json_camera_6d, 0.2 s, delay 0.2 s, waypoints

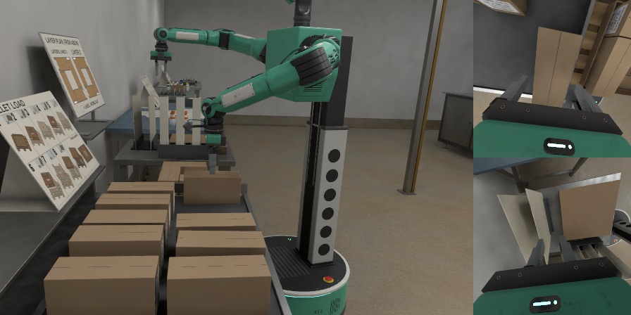R -415 -459 2079, -5 97 25, 99 2 12, 33. L -87 30 1344, -5 97 25, -10 -26 96, 99. Base. Camera 1267, 4 -97 -26
{"right": {"position": [-0.415, -0.459, 2.079], "rotation": [-0.106, -0.252, 0.962, 0.993, 0.024, 0.116], "gripper": 0.033}, "left": {"position": [-0.087, 0.030, 1.344], "rotation": [-0.994, -0.025, -0.108, -0.098, -0.258, 0.961], "gripper": 0.099}, "base": [0.000, 0.000, 0.000]}

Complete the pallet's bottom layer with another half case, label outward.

{"right": {"position": [-0.415, -0.459, 2.080], "rotation": [-0.110, -0.253, 0.961, 0.992, 0.030, 0.121], "gripper": 0.033}, "left": {"position": [-0.087, 0.062, 1.352], "rotation": [-0.994, -0.027, -0.107, -0.097, -0.258, 0.961], "gripper": 0.099}, "base": [0.000, -0.001, 0.000]}
